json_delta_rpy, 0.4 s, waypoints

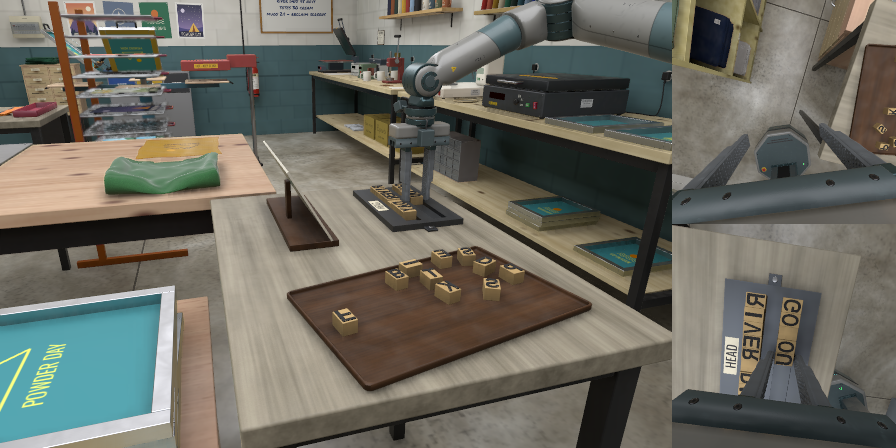R 222 -796 27, 0 0 -100, -92 40 0, 39. L 565 -98 219, 0 0 -100, 0 -100 0, 128. Base. Camera 1047 -86 361, -59 -72 -35, -77 64 -1

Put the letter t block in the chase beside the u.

{"right": {"position": {"x": 16.4, "y": 15.9, "z": 28.8}, "rotation": {"roll": 0.0, "pitch": 0.0, "yaw": -4.5}}, "left": {"position": {"x": -0.1, "y": 0.0, "z": 0.0}}, "base": {"forward": 0.1, "left": 0.0, "turn_left": 0.0}}
